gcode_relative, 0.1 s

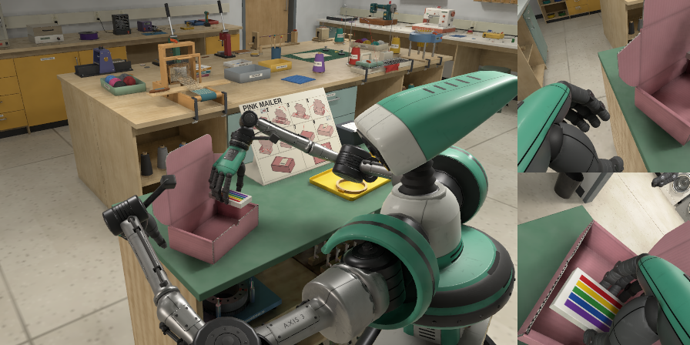R 602 -69 114, 3 -1 -100, -5 100 -1, 51, tips 15 16 124, 21 82 126, 4 82 125, -12 81 121, -28 79 109. L 554 269 167, -4 -50 -86, -97 23 -9, 46, tips 14 -17 125, 21 -77 125, 3 -78 126, -13 -78 121, -28 -80 109. Base. Camera -133 835 734, 52 -74 -43, -82 -58 0

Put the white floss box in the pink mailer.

T1 G91 G1 X1.7 Y3.5 Z-12.1 A0.0 B0.0 C0.2 S36.2
T2 G91 G1 X0.0 Y0.0 Z0.0 A0.0 B0.0 C0.0 S46.3
